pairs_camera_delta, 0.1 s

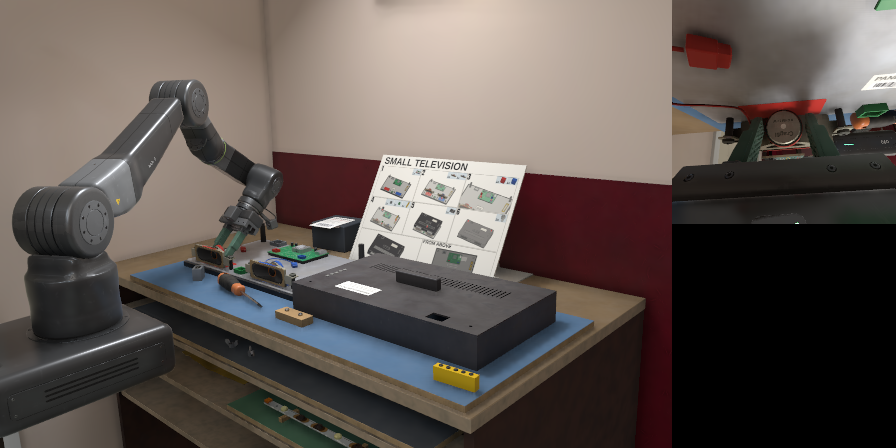R -289 71 1633, -47 82 -32, 71 13 -70, 49. Base. Camera 482, -4 -97 -23

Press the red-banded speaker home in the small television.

position x=+2 y=-3 z=+2 grip=+8 | base forward=+0 left=+0 turn_left=+0.0
